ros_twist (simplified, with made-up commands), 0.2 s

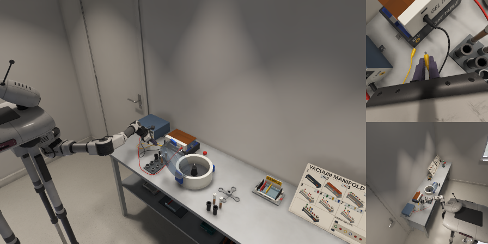R 853 -251 78, 50 -33 -80, -53 -85 1, 11. Base. Camera -134 -1388 1177, 64 56 -52, 65 -76 -1

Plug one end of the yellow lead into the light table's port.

twist: {linear: {x: 0.054, y: -0.059, z: -0.023}, angular: {x: 0.00, y: -0.01, z: 1.17}}
gripper: {position: 0.000}
cmd_vel: {linear: {x: 0.000, y: 0.000}, angular: {z: 0.00}}
